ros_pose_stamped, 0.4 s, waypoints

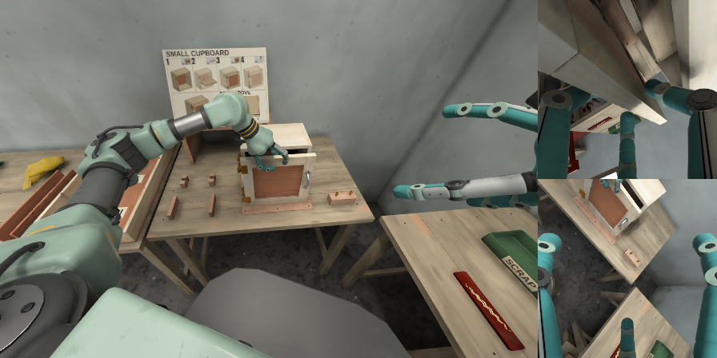R 373 -150 482, 58 46 -67, 70 -70 12, 142, tips 0 -82 147, 71 41 147, -71 41 147. L 582 160 244, 28 -46 -84, 92 39 9, 41, tips 0 30 146, 24 -14 146, -24 -14 146. Base. Head 19 45. Camera 103 26 664, 66 23 -71, 32 -95 0
right_pose: {position: {x: 0.3730, y: -0.1500, z: 0.4819}, orientation: {x: -0.835, y: -0.371, z: -0.393, w: 0.101}}
right_gripper: {position: 0.1421}
right_thumb: {thumb_x: 0.0000, thumb_y: -0.0818, thumb_z: 0.1467}
right_index: {index_x: 0.0707, index_y: 0.0408, index_z: 0.1467}
right_middle: {middle_x: -0.0707, middle_y: 0.0408, middle_z: 0.1467}
left_pose: {position: {x: 0.5815, y: 0.1596, z: 0.2445}, orientation: {x: 0.540, y: 0.793, z: -0.116, w: 0.257}}
left_gripper: {position: 0.0408}
left_thumb: {thumb_x: 0.0000, thumb_y: 0.0296, thumb_z: 0.1465}
left_index: {index_x: 0.0239, index_y: -0.0143, index_z: 0.1465}
left_middle: {middle_x: -0.0241, middle_y: -0.0139, middle_z: 0.1464}
base: {forward: 0.0000, left: 0.0000, turn_left: 0.000}
head: {pan: 0.327, tilt: 0.790}

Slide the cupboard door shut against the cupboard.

right_pose: {position: {x: 0.3729, y: -0.1499, z: 0.4820}, orientation: {x: -0.835, y: -0.371, z: -0.394, w: 0.101}}
left_pose: {position: {x: 0.5841, y: 0.1605, z: 0.2786}, orientation: {x: 0.540, y: 0.793, z: -0.116, w: 0.257}}
left_gripper: {position: 0.0415}
left_thumb: {thumb_x: 0.0000, thumb_y: 0.0288, thumb_z: 0.1464}
left_index: {index_x: 0.0249, index_y: -0.0143, index_z: 0.1465}
left_middle: {middle_x: -0.0238, middle_y: -0.0143, middle_z: 0.1463}
base: {forward: 0.0001, left: -0.0001, turn_left: 0.000}
